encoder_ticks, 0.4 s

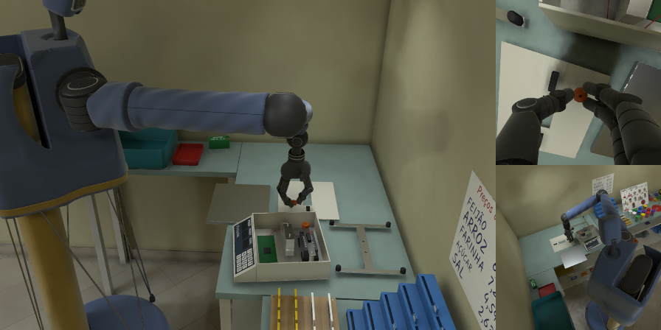R joints 97 46 -116 103 -68 -1 -17, 737 -313 63, 0 0 -100, -96 28 0, 13, tips 0 -18 176, 15 16 177, -15 18 178. Torso joints 747. Base. Camera -79 -1553 1048, 39 78 -49, 89 -45 -1
3148,2573,726,3226,1272,2038,1851,13,0,-18,176,15,16,177,-15,18,178,747,0,0,2048

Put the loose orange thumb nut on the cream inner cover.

3118,2568,725,3212,1293,2014,1864,1,0,-13,174,15,13,176,-15,11,175,747,0,0,2048
